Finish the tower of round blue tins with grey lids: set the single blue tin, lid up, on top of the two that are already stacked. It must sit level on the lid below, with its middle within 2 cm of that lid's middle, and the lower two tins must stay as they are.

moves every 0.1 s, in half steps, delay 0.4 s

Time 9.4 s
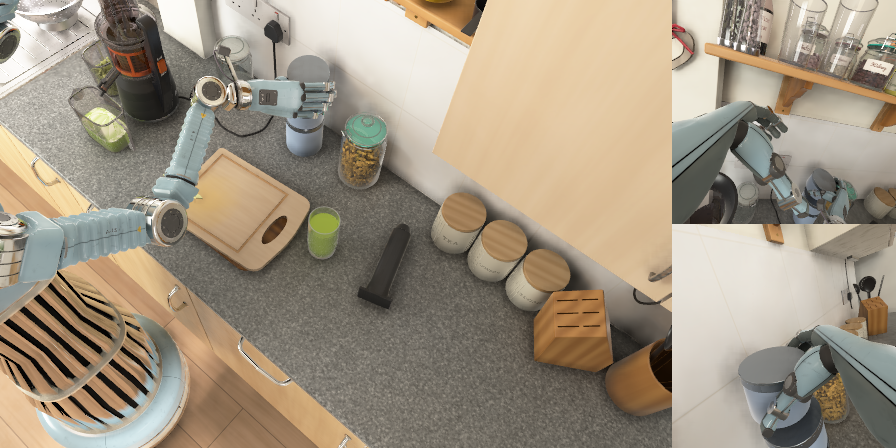C560 R497738479530555578595486473097t517528627i524643627m506640627r489634622l473638606e426737383 L419665490566558451439503421108t516477626i525345627m507345627r489344622l472344603e332708473

R499512496489500505500e514488500
R498510498
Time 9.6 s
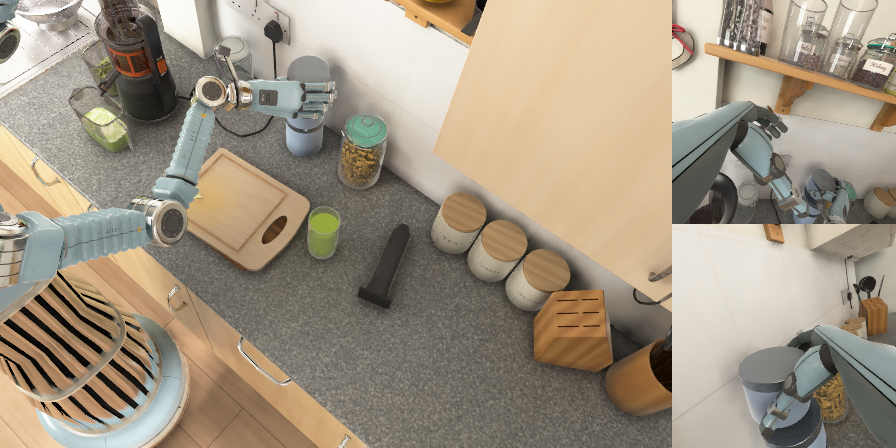C560 R497740478529560575596487474097t517528627i524643627m506640627r489634622l473638606e426736384 L419666491566558451439502421108t516477626i525345627m507345627r489344622l472344603e332708473

R498506500
R500504500
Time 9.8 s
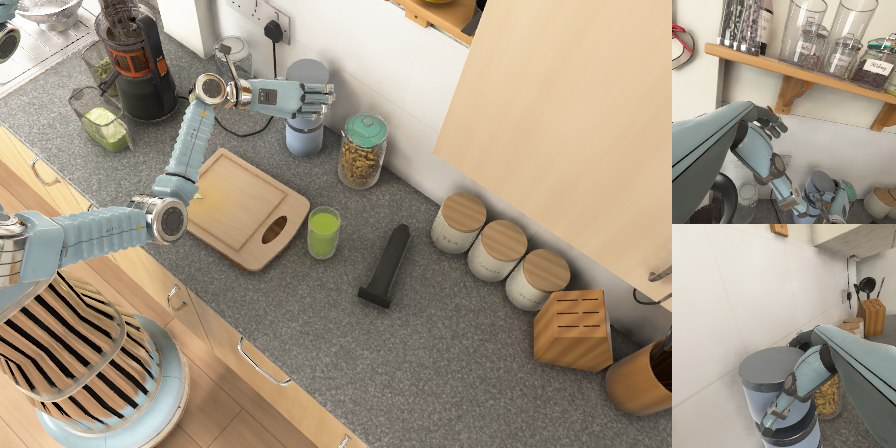C560 R496741478527564572596488474097t517528627i524643627m506640627r489634622l473638606e428734384 L419665491566558451439503421108t516477626i525345627m507345627r489344622l472344603e332708473

hold
hold
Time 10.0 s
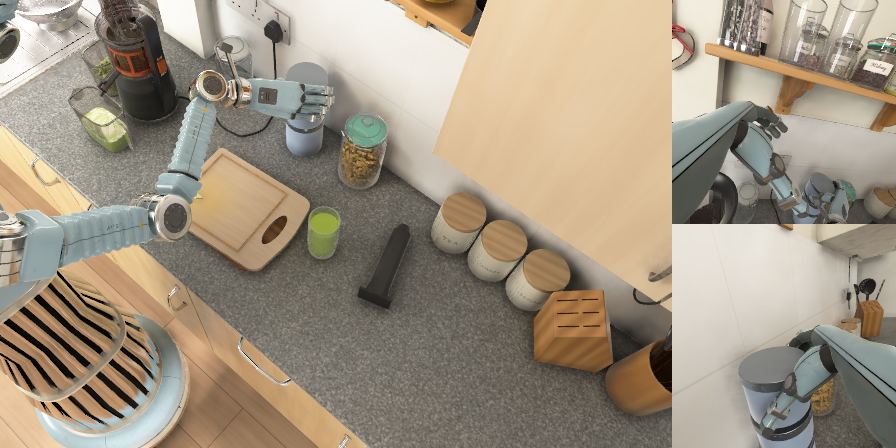C560 R496743477526567570596489475097t517528627i524643627m506640627r489634622l473638606e428734384 L419666491566558451439503421108t516477626i525345627m507345627r489344622l472344603e332708473

Rt500506502i500493501m501498500
Rt500502501i500498500m500499500
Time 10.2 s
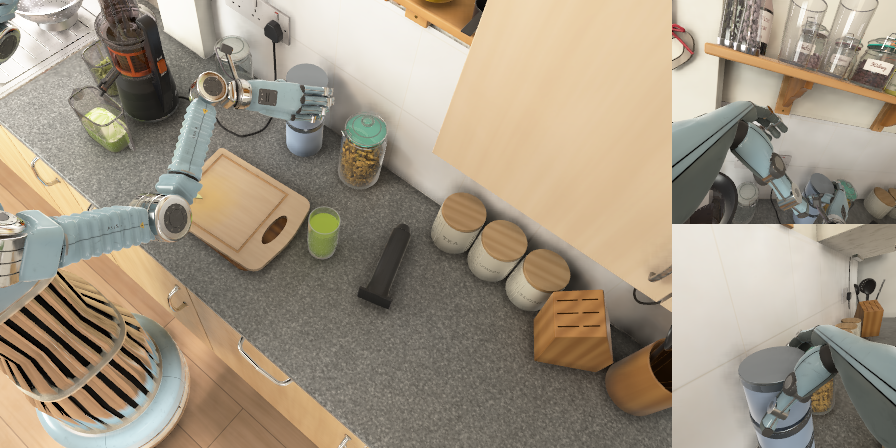C560 R496743477526567570596489475097t517528627i524643627m506640627r489634622l473638606e428734384 L419665490566558451439503421108t516477626i525345627m507345627r489344622l472344603e332708473

Rt500499501i500501500m500501500r500501500l500501500
Rt500497499i499503500m500503500r500504500l500504500
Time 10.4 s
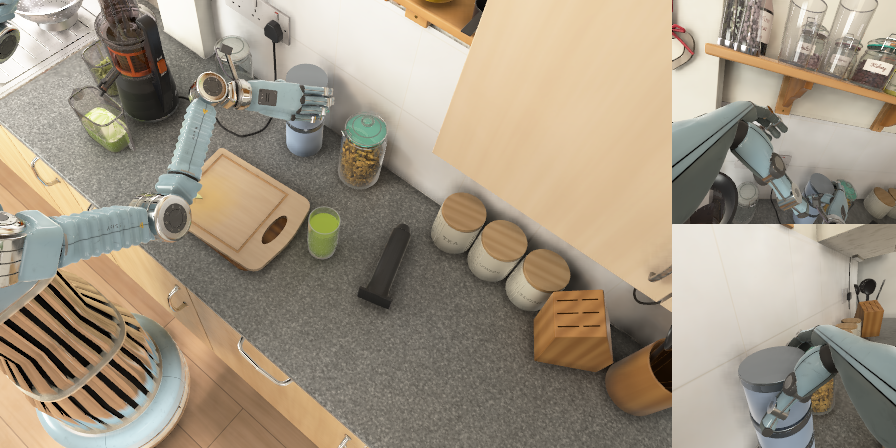C560 R496743477526567570596488475097t517528627i524643627m506640627r489634622l473638606e428734384 L419665490566558451439503421108t516477626i525345627m507345627r489344622l472344603e332708473

Rt500493498i499505500m500505500r500506500
Rt500489497i500513500m500515500r500517500l500517496
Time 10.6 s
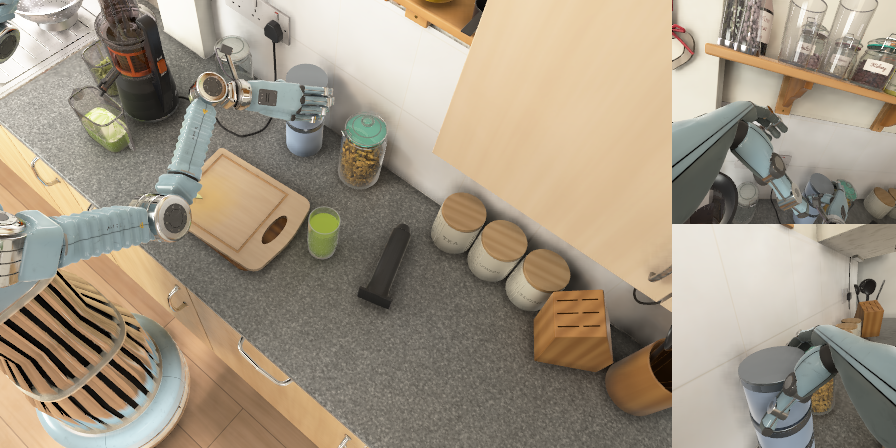C560 R496743477526567570596488475097t517529628i525644626m507640627r489634622l473638606e428734384 L419665490566558451439503421108t516477626i525345627m507345627r489344622l472344603e332708473

Rt500492498i500510500l499518493
Rt499498499r500511499l500510496
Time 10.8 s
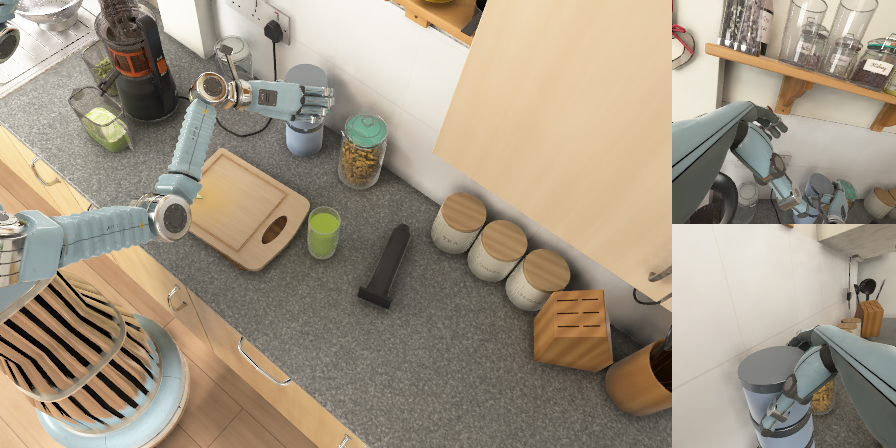C560 R496744477526567570596489475100t517527628i525645626m506642627r489636622l472639606e428734384 L419666491566558451439503421108t516477626i525345627m507345627r489344622l472344603e332708473

R498498498t499502500r500506499l500500501
R494494483l501498502
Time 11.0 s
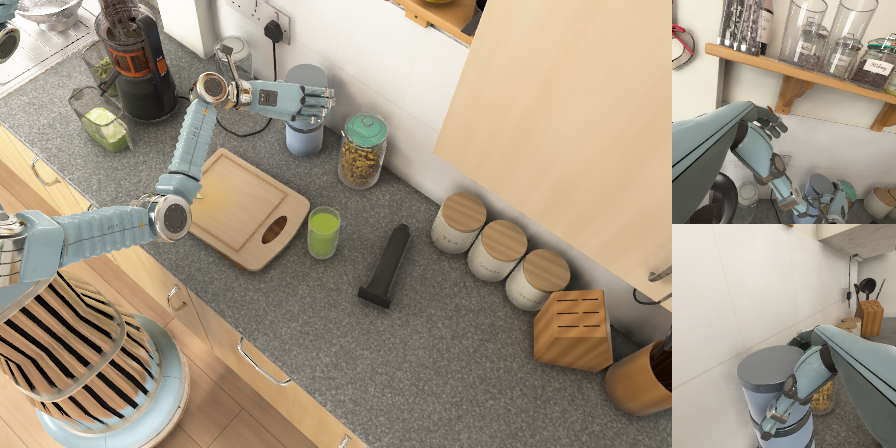C560 R496744477526567570596489475108t517521626i524651627m507648627r489643623l472647606e428734384 L419666491566558451439503421108t516477626i525345627m507345627r489344622l472344603e332708473

R490490465l500499501
R487480446t500499500r500501500
